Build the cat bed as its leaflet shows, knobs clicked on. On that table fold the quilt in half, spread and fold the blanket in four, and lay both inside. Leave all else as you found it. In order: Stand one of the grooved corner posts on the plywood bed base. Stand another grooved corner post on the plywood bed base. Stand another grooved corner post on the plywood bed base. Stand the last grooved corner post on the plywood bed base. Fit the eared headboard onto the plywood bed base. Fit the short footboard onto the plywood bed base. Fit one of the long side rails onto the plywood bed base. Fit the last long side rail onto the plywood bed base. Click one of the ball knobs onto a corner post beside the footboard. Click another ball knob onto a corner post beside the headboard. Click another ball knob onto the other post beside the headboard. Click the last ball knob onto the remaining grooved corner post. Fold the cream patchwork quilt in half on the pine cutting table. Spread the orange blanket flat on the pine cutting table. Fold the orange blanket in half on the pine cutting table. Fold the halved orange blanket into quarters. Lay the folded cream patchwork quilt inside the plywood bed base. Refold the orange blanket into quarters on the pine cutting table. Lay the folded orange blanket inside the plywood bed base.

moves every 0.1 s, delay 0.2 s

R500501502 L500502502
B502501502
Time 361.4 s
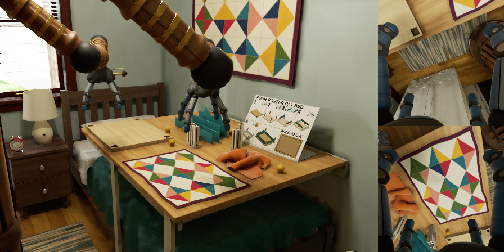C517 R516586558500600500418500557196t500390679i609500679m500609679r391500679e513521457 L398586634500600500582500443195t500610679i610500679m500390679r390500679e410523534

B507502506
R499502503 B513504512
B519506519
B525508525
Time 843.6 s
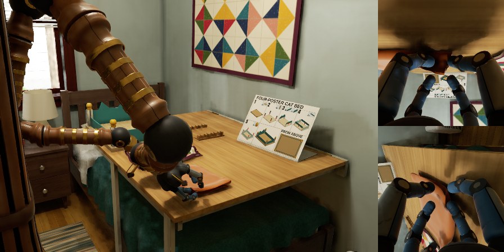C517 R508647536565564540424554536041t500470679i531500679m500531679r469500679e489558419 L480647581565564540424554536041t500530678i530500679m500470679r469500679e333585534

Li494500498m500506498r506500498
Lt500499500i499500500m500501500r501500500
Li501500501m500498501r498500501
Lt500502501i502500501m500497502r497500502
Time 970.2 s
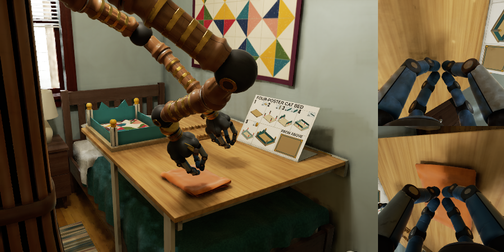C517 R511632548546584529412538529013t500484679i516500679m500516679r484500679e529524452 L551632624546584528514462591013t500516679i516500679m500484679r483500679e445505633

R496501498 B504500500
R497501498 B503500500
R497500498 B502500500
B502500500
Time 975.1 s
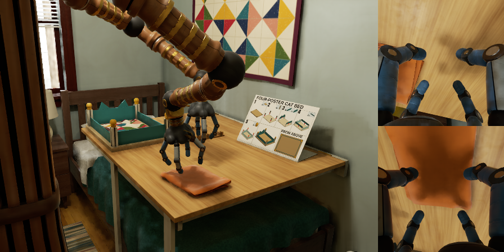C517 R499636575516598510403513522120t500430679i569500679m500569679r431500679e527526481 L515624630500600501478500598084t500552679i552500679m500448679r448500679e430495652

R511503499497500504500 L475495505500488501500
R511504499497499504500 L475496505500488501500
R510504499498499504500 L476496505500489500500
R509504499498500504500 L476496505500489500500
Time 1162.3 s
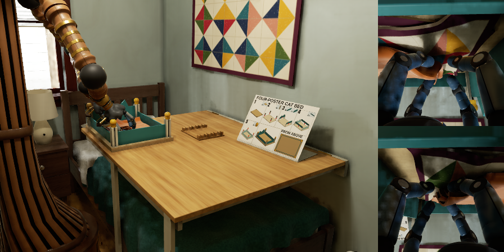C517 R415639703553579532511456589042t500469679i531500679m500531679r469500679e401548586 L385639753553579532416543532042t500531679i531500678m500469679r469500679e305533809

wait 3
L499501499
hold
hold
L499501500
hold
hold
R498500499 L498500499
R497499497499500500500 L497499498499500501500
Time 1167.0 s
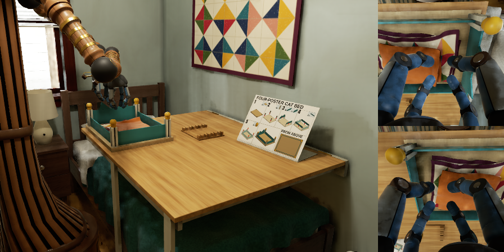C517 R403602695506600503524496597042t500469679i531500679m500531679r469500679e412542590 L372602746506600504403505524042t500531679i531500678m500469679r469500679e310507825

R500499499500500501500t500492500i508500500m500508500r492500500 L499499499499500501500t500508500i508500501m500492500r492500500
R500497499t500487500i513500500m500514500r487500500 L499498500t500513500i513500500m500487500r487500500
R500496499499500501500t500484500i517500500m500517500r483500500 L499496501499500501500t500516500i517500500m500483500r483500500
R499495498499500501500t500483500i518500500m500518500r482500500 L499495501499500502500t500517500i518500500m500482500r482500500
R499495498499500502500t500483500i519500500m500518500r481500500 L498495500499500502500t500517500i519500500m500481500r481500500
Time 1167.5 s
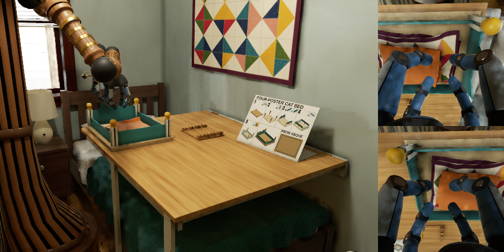C517 R403601695505600503524496597062t500459679i540500679m500540679r460500679e412541590 L372601746505600503403504524062t500541679i540500679m500460679r460500679e309506826

R500495498499500502500t500483500i519500500m500519500r481500500 L498495500499500502500t500517500i519500500m500481500r481500500
R500494498499500502500t500486500i516500500m500516500r484500500 L498494501499500502500t500515500i516500500m500484500r484500500
R499494498498500502500m500510500 L499494501499500502500m500490500
R500495498t500496500e510493505 L499494500499500502500
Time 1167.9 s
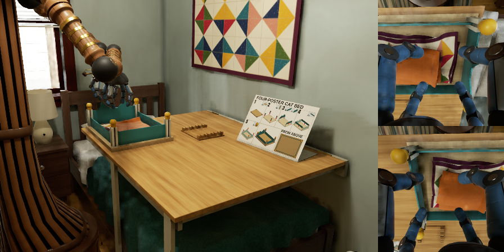C517 R403599694502600501524498597106t500437679i563500679m500563679r437500679e413541590 L372599747502600501403502524106t500563679i563500679m500437679r437500679e310504827

R500495498499500502500e515488504 L498495501499500502500
R500494498499500502500e514488504 L498495501499500502500
R500494498499500502500e513488504 L498494500499500502500
R499494498499500502500e513488504 L498494500499500502500
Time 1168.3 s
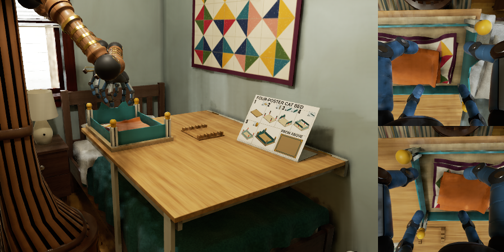C517 R403596694500600499524501597119t500431679i570500679m500569679r430500679e416538591 L372596747499600500403500524120t500570679i570500679m500431679r430500679e310503827

R500495498499500502500e513487504 L498495500499500502500
R500495499499500502500e513487504 L498495501499500502500
R500494498499500502500e513487504 L499494501498500502500
R500494498499500502500e513487503 L499494501
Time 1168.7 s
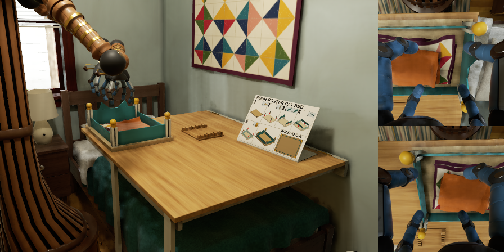C517 R404593693497600498524503597119t500431679i570500679m500569679r430500679e423532592 L371593747496600498403497524120t500570679i570500679m500430679r430500679e310501828

R500494498499500502500e513486504 L498494500499500502500
R499494498499500502500e512487504 L498494500499500502500
R500495498499500502500e508491503 L498495500499500502500
R500495498499500502500e505494503 L498495500499500502500
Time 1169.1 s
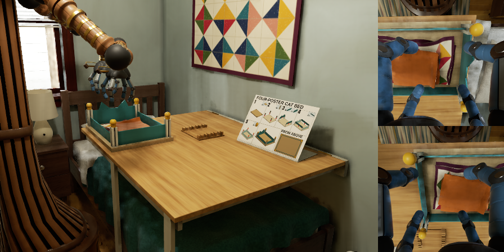C517 R404590692494600496524505597119t500431679i570500679m500569679r430500679e428527593 L371590748493600496403494524120t500570679i570500679m500430679r430500679e310499829

R499494498499500502500e507492503 L498494500499500502500
R500494498499500502500e510487504 L498494501499500502500
R500495498499500502500e512485504 L498495501499500502500
R499496498499500502500e511486504 L499496500499500501500
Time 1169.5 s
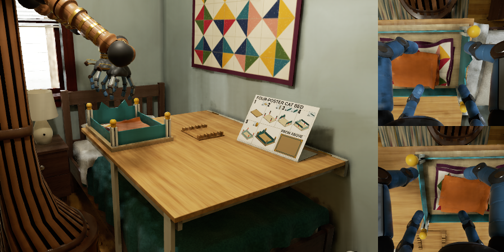C517 R404587692491599494524508597119t500431679i570500679m500569679r430500679e431523594 L370587748490599494403492524120t500570679i570500679m500430679r430500679e310498829

R500497499e507491503 L499497500499500501500
R500498499
hold
L498500499
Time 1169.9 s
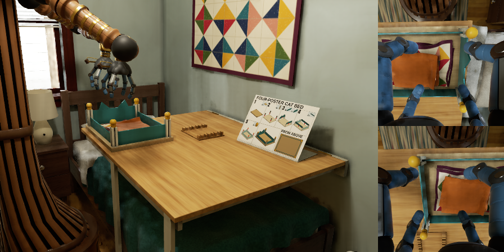C517 R404585691489599493523509597119t500431679i570500679m500569679r430500679e433519594 L370585749488599493404490524120t500570679i570500679m500430679r430500679e310497829

hold
hold
R499500499t500497500i502500500m500503500r498500500 L499500500t500503500i503500500m500497500r497500500
R499499497t500491500i508500500m500509500r492500500 L497499501t500508500i508500500m500491500r491500500
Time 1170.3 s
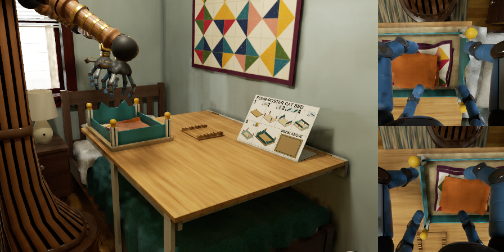C517 R404585691489599493523509597119t500431679i570500679m500569679r430500679e433519594 L370585748488599493404490524120t500570679i570500679m500430679r430500679e310497830

R499498495t500486500i513500500m500514500r487500500 L495498501t500513500i514500500m500486500r486500500
R498497494t500484500i517500500m500517500r483500500 L494498501501500499500t500516500i517500500m500483500r483500500
R498497494500500499500t500483500i518500500m500517500r482500500 L493497502t500518500i518500500m500482500r482500500e496492504
R499496493501500498500t500484500i518500500m500518500r482500500 L492496502501500499500t500517500i518500500m500482500r482500500
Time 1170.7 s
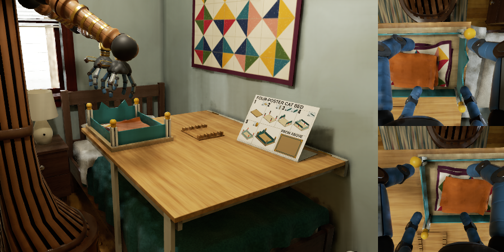C517 R404584689489599493523509597147t500417679i582500679m500583679r418500679e433519592 L368584749489599493403491524146t500583679i583500679m500417679r417500679e308496830

R499496493t500486500i518500499m500518500r482500499 L492496502501500499500t500514500i518500500m500482500r482500500
R499496492501500499500t500485499i516500499m500516499r484500499 L492496503501500499500t500514499i515500499m500485499r485500499
R499496492 L492495503501500498500
R499496493500500499500t500494500m500504500 L493496503t500504500
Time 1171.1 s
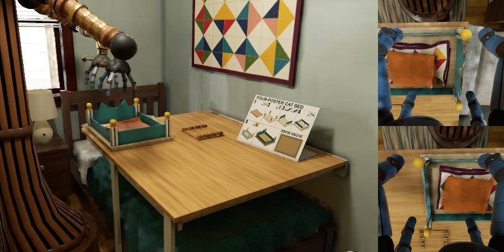C517 R404582687491599495524507597190t500396679i605500679m500606679r395500679e433517589 L365582751490599495403492524190t500604679i606500679m500394679r394500679e305494832

R499496493500500498500 L493496503t500502500r499500500
R499496492 L492496502501500499500
R499496492501500499500 L492496502
R499496492 L492496502501500499500
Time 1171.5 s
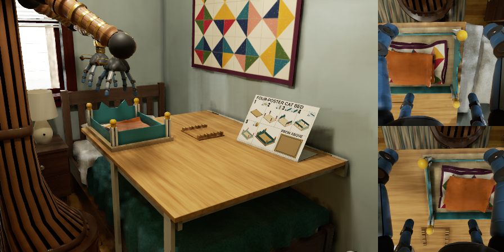C517 R404580683493600495524506597196t500390679i610500679m500610679r390500679e432516585 L363580752493600496403494524195t500610679i609500679m500391679r390500679e302492833

R499496492501499499500 L492496503501500499500
R499496493 L492496503501500499500
R499496493500500499500 L492496502501500498500
R499495493501500498500 L492496503
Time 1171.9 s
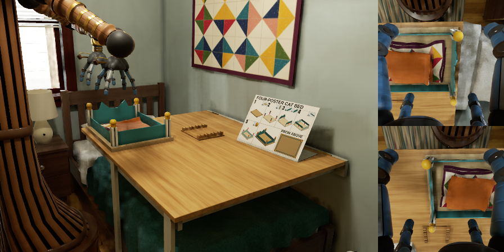C517 R404578680494600497523504597196t500390679i610500679m500610679r390500679e431514581 L360577754494600497403495524195t500610679i609500679m500391679r390500679e298490834

R499496493 L492496503500500499500
R499496492500500499500 L492496502501500499500
R498496492500500499500 L492496502501500499500
R499496492501500499500 L493496502501500499500
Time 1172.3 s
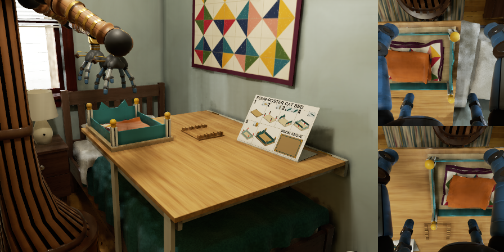C517 R404575677496600498523503597196t500390679i610500679m500610679r390500679e430513578 L356575755497600498403497524195t500610679i609500679m500391679r390500679e293488835

R499496493501500499500 L493496503501500499500
R499496493501500499500 L492496503501500499500
R499497493500500499500 L493496502
R499497494500500499500 L494497502501499499500
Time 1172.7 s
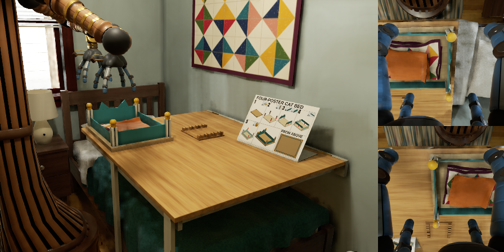C517 R404573674498600499523501597196t500390679i610500679m500610679r390500679e429511574 L354573757498600499403499524195t500610679i609500679m500391679r390500679e290487836

R499498496500500499500 L495498501
R499499497500500499500 L496499500500500499500
R499500498 L498500500
hold
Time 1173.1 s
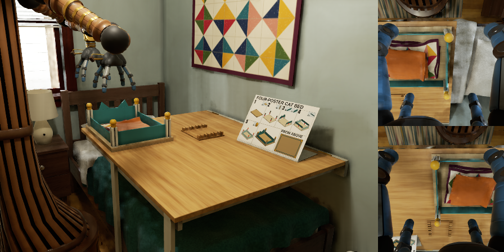C517 R404572673499600499523501597196t500390679i610500679m500610679r390500679e429510572 L352572757500600500403500523195t500610679i609500679m500391679r390500679e287486837

hold
hold
hold
hold
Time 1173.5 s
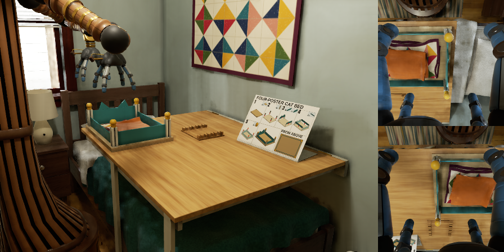C517 R404572673499600499523501597196t500390679i610500679m500610679r390500679e429510572 L352572758500600500403500523195t500610679i609500679m500391679r390500679e287486837

hold
hold
hold
hold
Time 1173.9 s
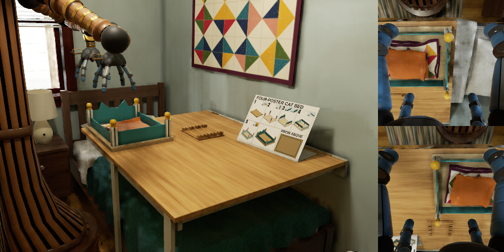C517 R404572672499600499523501597196t500390679i610500679m500610679r390500679e429510572 L352572758500600500403500523195t500610679i609500679m500391679r390500679e287486837

done
